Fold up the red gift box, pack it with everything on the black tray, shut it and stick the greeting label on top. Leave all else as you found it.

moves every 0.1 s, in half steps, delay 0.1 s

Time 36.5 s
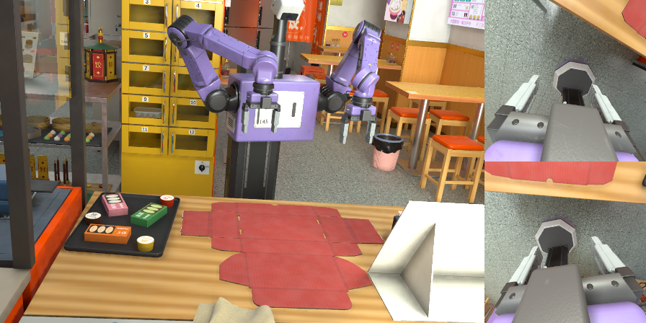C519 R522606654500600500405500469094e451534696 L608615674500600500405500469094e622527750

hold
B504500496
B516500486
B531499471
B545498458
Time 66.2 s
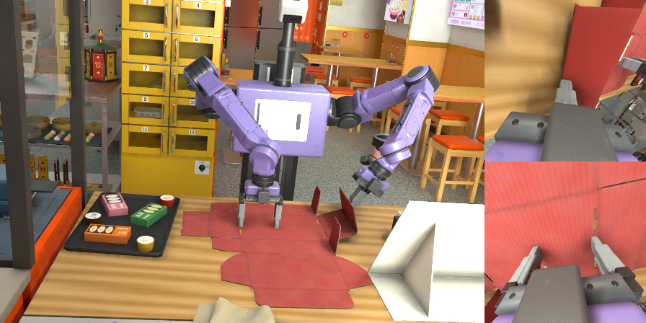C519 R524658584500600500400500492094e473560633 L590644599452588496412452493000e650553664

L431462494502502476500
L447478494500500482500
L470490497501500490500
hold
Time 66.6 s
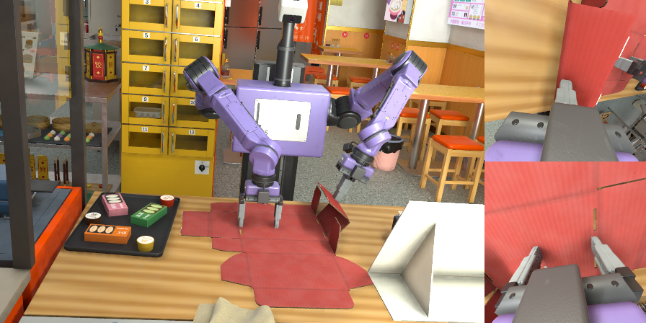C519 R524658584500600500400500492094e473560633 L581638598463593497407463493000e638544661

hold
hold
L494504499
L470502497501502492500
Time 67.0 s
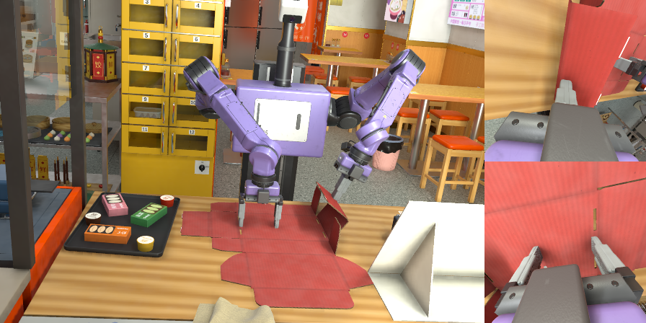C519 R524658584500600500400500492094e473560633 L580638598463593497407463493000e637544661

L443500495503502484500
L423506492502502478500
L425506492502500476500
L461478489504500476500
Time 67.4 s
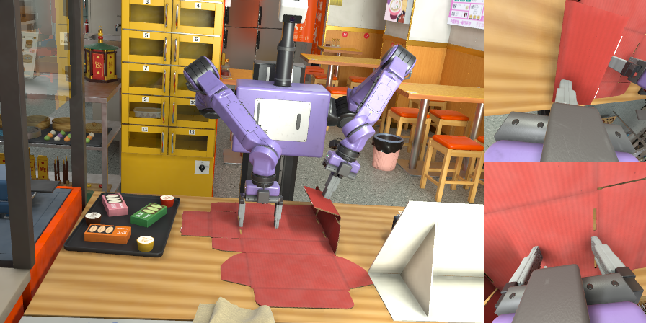C519 R524658584500600500400500492094e473560633 L570637597473596498404473493000e624540657

R500518500 L505442488504500476500e459474518
R500500500e492502501 L535408483502500478500
R496478496502502500460 L542398480500502478540
R470466478500502500460 L514432477500516480540
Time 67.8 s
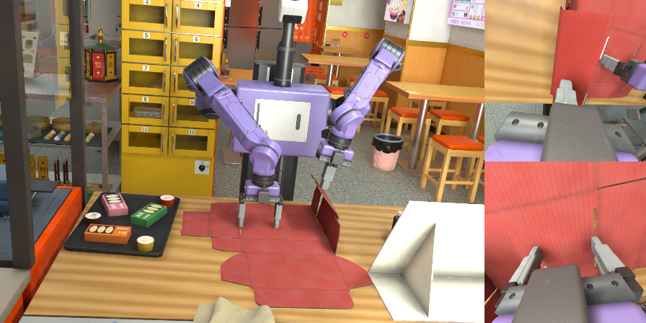C519 R524658584500600501400500492089e472560633 L573625595486599499401486493000e619536661

R438460457500502500460 L482474475499530484540
R415470443500500500460 L456508474499540486540
R408478436502500500460 L445524469499544488540
R410486431500500500476e461524495 L445532469499544488524
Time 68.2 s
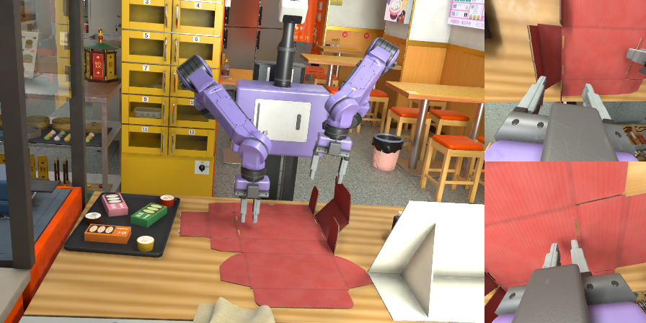C519 R512652575500600500400500493014e466560634 L568623591495600501401494513080e612537657

R414492429e467534491 L447538472497546490500
R416502427 L450552478497544492500
R417510425 L450570482498544496500
R419518423 L455588488500540498500
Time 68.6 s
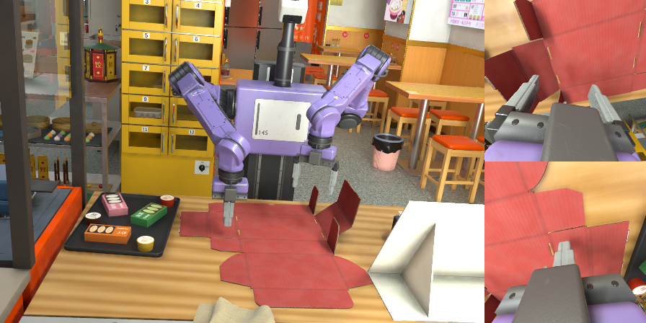C519 R498651563500600501400501493000e461566632 L559631586500600501408500539094e604544649

R423520424 L461600493500538500500
R447516446 L464606497498536500500
L466604499498536500500e481558460
L472592500498528500500
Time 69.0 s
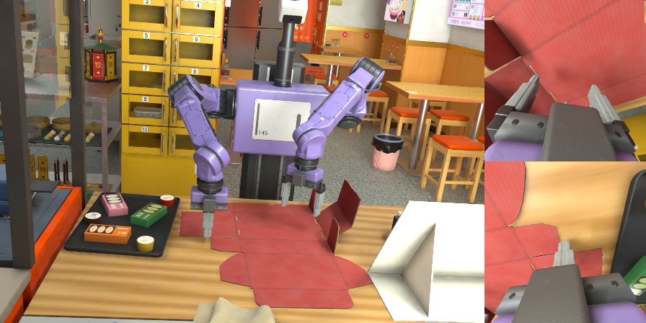C519 R488654553501600501400501493000e463574629 L552649585501600501419500559094e599553641

L482574502498520502500
L490556501498510502500
R500500500 L496542500
L500526500
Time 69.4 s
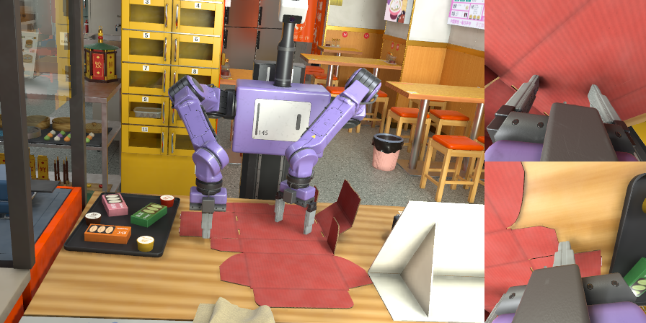C519 R488654553500600500400500493000e463574629 L550658585500600500424500565093e598559638

hold
hold
hold
hold
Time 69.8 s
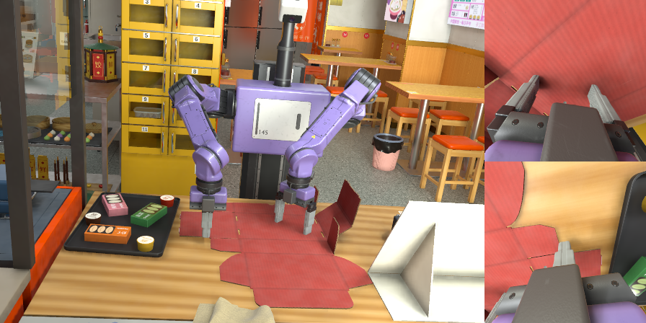C519 R488654553500600500400500493000e463574629 L550658585500600500424500566093e598559638

R501520492502498500500
R503538488502496500500
R505540490
R507526493
R510512495
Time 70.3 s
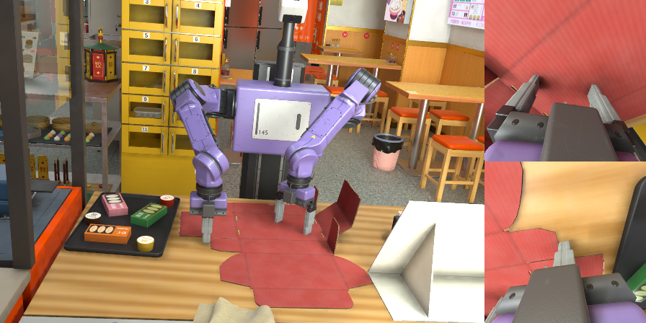C519 R488658552500600501400500491000e465578628 L550658585500600500424500566093e598559638

R512506497
R510504497
R510500497500498500500
R510490497
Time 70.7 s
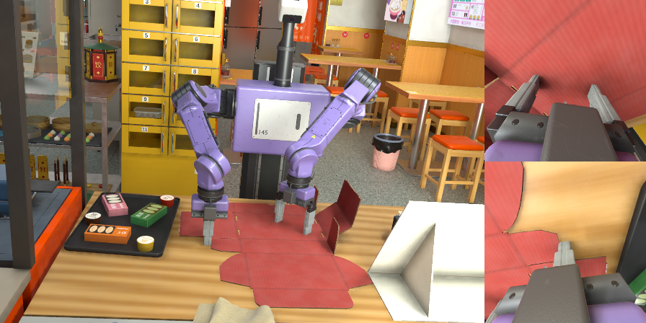C519 R489659552499600500400499491000e465578627 L550658585500600500424500566093e598559637

R512476497
R516460499
R524450498e501478506
R534446499e504478506
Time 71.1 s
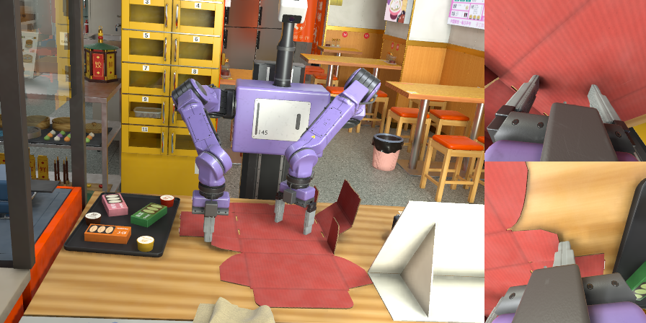C519 R490654552499600500400499490000e466575628 L550658585500600500424500566093e598559637

R544448500
R558456501
R570466502
R583482503
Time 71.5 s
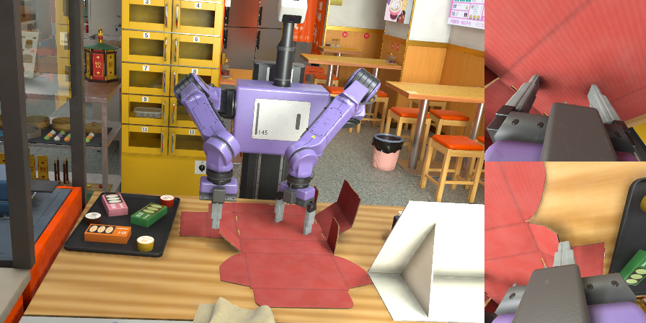C519 R496644553499600500400499491000e469571629 L550658585500600500424500566093e598559637

R589500505
R591526504
R587550505
R570554500
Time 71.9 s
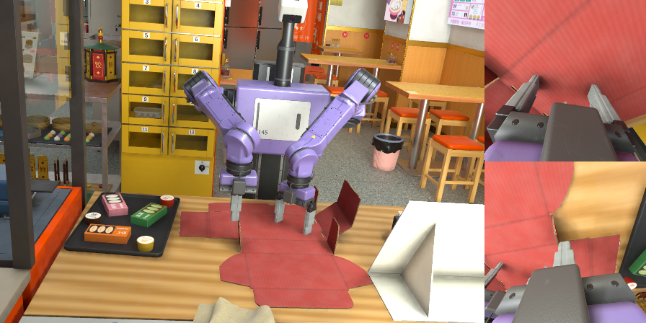C519 R510643554499600501400499490000e477572628 L550658585500600500424500566093e598559638

R556560501
R542568500
R530570499
R518552498e507530493
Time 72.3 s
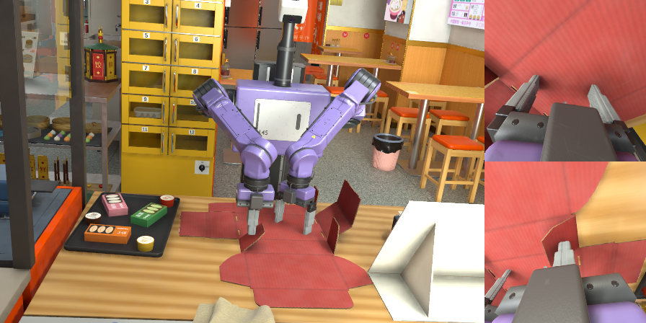C519 R519653555500600500401500490000e483577626 L550658585500600500424500566093e598559638

R504524498
R478480498
R454454504
R430450532
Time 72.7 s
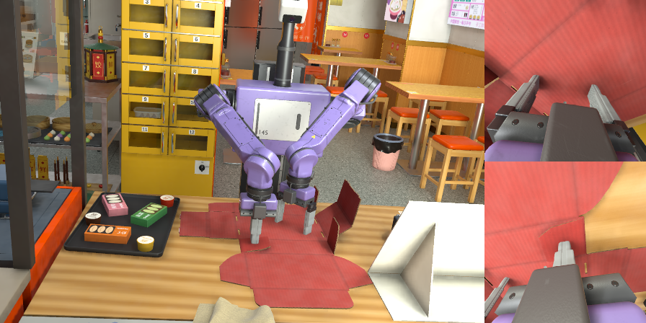C519 R519655555500600500400500490000e480576626 L550658585500600500424500566093e598559638

R424470569
R424494599
R427506613e393428559
R430512616e399442563
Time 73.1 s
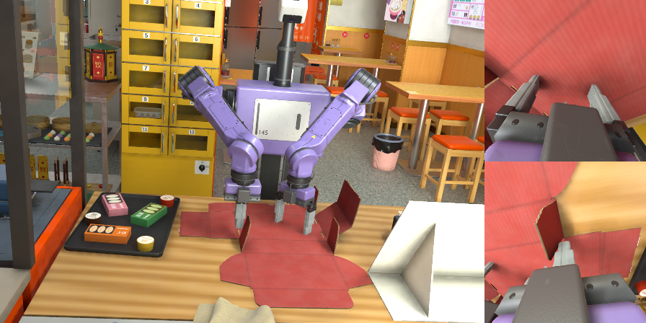C519 R506650567500600499400500490000e463562634 L550658585500600500424500566093e598559638

R430512618e403454566
R428514617e410462570
R428514617e414468576
R428514617e418474579
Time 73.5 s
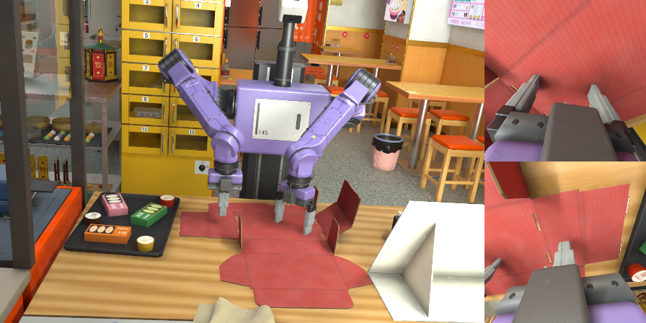C519 R494651587500600499400500490000e447554646 L550658585500600500424500566093e598559637

R431516614e424482579
R449530591e444494555
R469544561e468506527
R488538529
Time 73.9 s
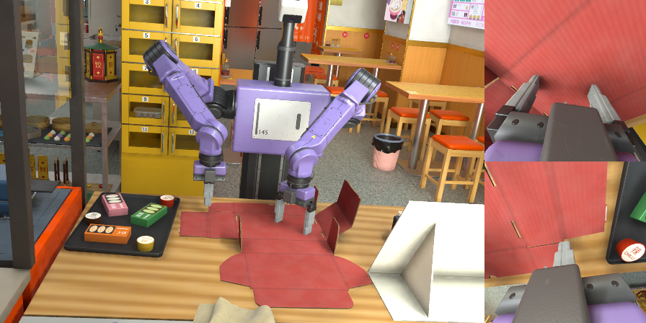C519 R484654606500600499400500490000e436552656 L550658585500600500424500566093e598559637

R497524510
hold
hold
hold
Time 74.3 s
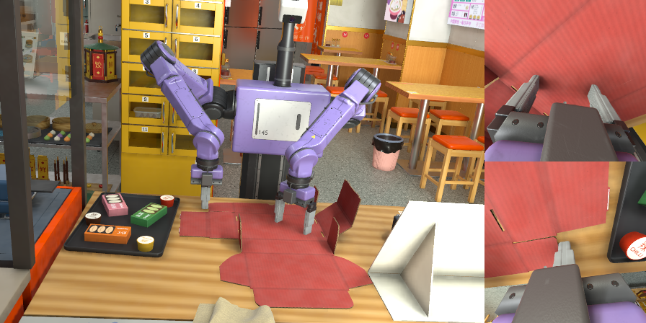C519 R483658609500600500400500490000e436553656 L550658585500600500424500566093e598559638

R502504496
R506506496
R510506497
R512504497
R510500497
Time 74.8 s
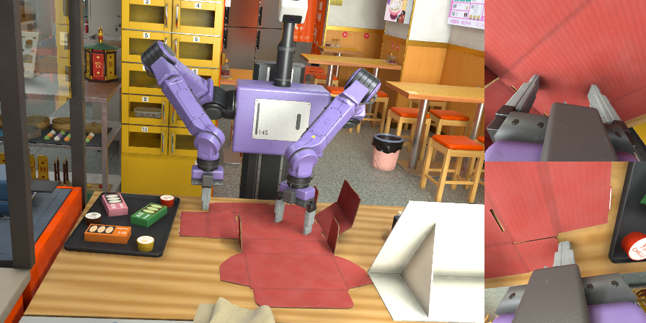C519 R484659609500600500400500490000e437553655 L550658585500600500424500566093e598559638

R508498497
R508488497
R510476497
R516460499
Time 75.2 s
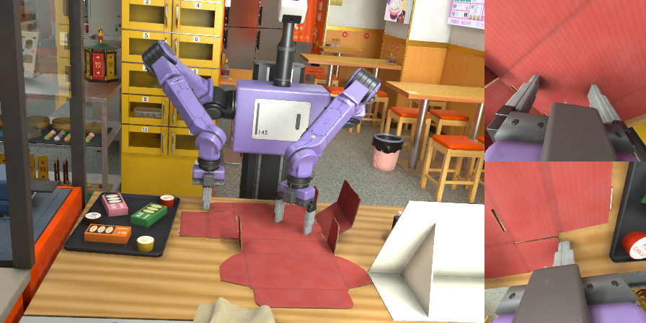C519 R484657609499600500400499490000e437552656 L550658585500600500424500566093e598559638

R522450498
R532446499e504480518
R542448498e509480511
R556454501e520480502
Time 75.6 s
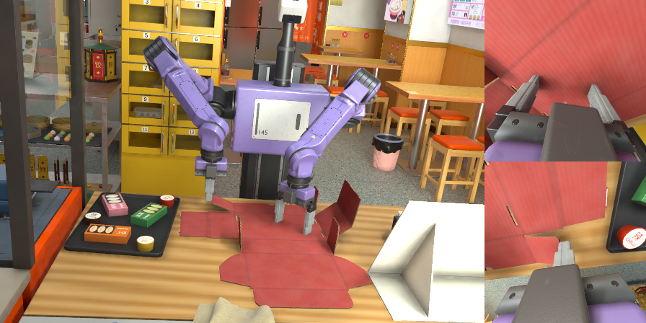C519 R487649609499600500400499490000e439548659 L550658585500600500425500566094e598559637

R568464502e534478493
R581480503e545480482
R587498503e552486472
R589522503e557494461
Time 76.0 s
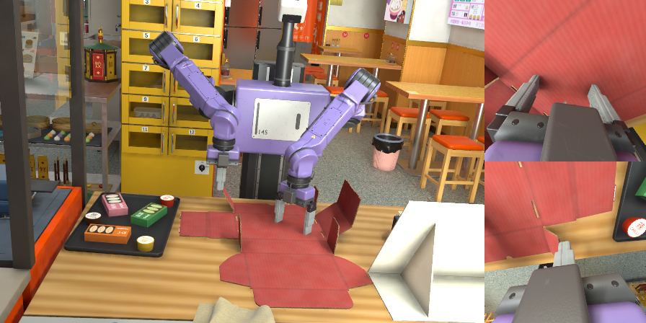C519 R497640610499600500400499491000e445544657 L550658585500600500425500566094e598560637

R580540501
R568548502500500498500
R556560503
R542568500
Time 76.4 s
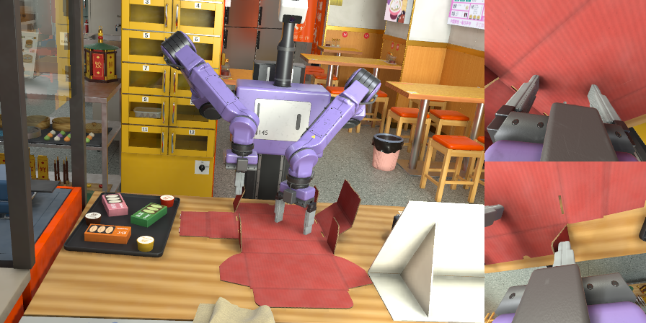C519 R510647611499600500400499490000e456544649 L550658585500600500425500566094e598559638

R530568499e537524461
R518550498
R506522497
R484484495
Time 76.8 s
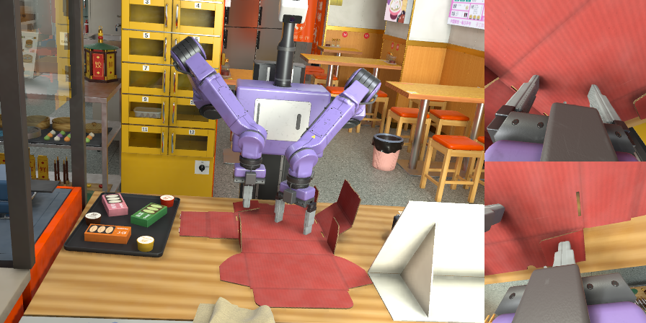C519 R515657611499600500400499490000e461547644 L550658585500600500425500566094e598559638

R464460499 L500520500
R449450514 L500504500
R445456537e437478558 L498488498500502500500
R449474557 L483482489497516508500
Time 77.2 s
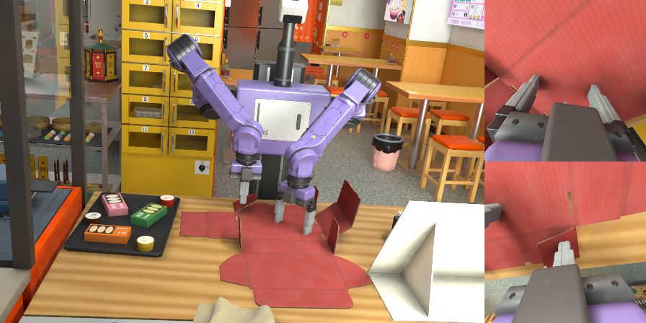C519 R510651613500600500400500491000e453544652 L550658585500600500425500566094e598559638

R456486570 L466482481491530517500
R470502573 L456488476488542525500
R483512562 L449492472486546527500
R493514539 L449494468486546529500
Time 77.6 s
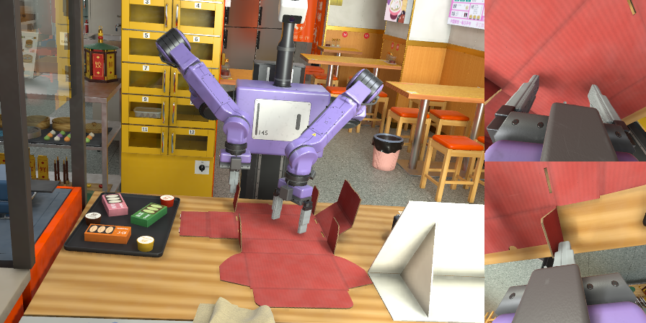C519 R503648624500600500400500490000e447541660 L544656582490599496438497578094e601561636

R498510518 L449494468486546527500
L449494470486546527500
L447494472484546527500
L448494474484546529500
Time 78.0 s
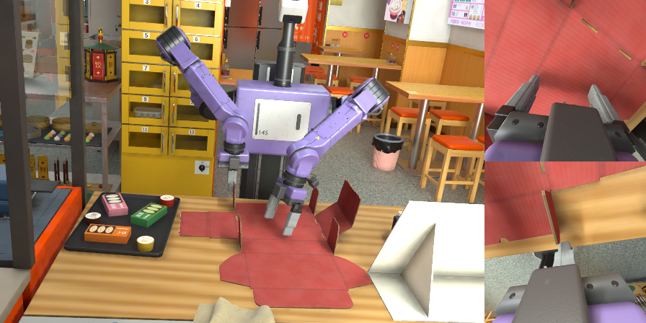C519 R502650627500600500400500490000e447541660 L535655577473596494462495592094e606568633

L452498476486544527500
L460510479490536523500
L473526484491526517500
L483534493
